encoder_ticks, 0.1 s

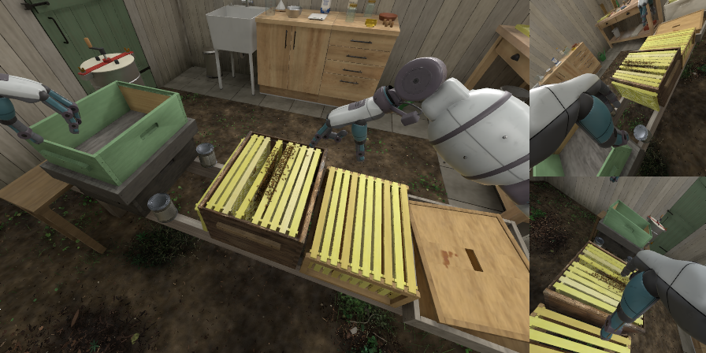R joints 71 52 -37 109 84 -78 -23, 675 -213 1002, 0 0 -100, 42 91 0, 85, tips 21 -14 152, 21 129 153, 8 54 93. L joints 70 78 -32 91 108 -78 -47, 653 550 1086, 1 0 -100, -58 81 -1, 58, tips 22 -18 153, 30 -97 155, 6 -97 154. Torso joints 463. Base. Head 0 49. Camera 203 0 1419, 66 0 -75, 0 -100 0
2860,2637,1623,3288,3006,1162,1786,85,21,-14,152,21,129,153,8,54,93,2844,2935,1689,3080,3282,1160,1516,58,22,-18,153,30,-97,155,6,-97,154,463,0,0,2048,2048,2603

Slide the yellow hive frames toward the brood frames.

2860,2637,1623,3288,3007,1162,1786,85,21,-14,152,21,129,153,8,54,93,2844,2935,1689,3080,3282,1161,1516,58,22,-18,153,30,-97,155,6,-97,154,463,12,36,2033,2048,2603
